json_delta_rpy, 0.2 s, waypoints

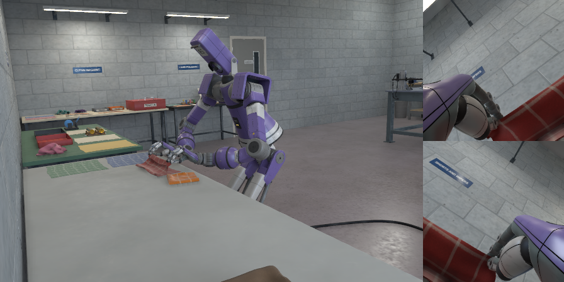R 522 -126 854, 92 5 -38, 38 2 93, 0, tips 15 48 121, 21 58 127, 4 54 125, -13 48 122. L 505 95 855, 93 5 -37, -37 -2 -93, 0, tips 14 -49 121, 24 -53 125, 5 -56 125, -13 -49 122. Base. Camera 1115 1665 1257, -47 -86 -18, -87 48 -5

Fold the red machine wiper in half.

{"right": {"position": {"x": 0.1, "y": 0.0, "z": 0.0}, "thumb": {"thumb_x": 1.0, "thumb_y": -5.0, "thumb_z": 0.0}, "index": {"index_x": 0.0, "index_y": -3.0, "index_z": -3.0}, "middle": {"middle_x": 0.0, "middle_y": 5.0, "middle_z": -1.0}, "ring": {"ring_x": -1.0, "ring_y": 14.0, "ring_z": 1.0}}, "left": {"position": {"x": 0.1, "y": 0.0, "z": 0.1}, "rotation": {"roll": 0.1, "pitch": 0.0, "yaw": 0.0}, "thumb": {"thumb_x": 2.0, "thumb_y": 6.0, "thumb_z": 1.0}, "index": {"index_x": -3.0, "index_y": -3.0, "index_z": -1.0}, "middle": {"middle_x": -1.0, "middle_y": -3.0, "middle_z": -1.0}, "ring": {"ring_x": 0.0, "ring_y": -11.0, "ring_z": 0.0}}, "base": {"forward": 0.0, "left": 0.1, "turn_left": 0.0}}
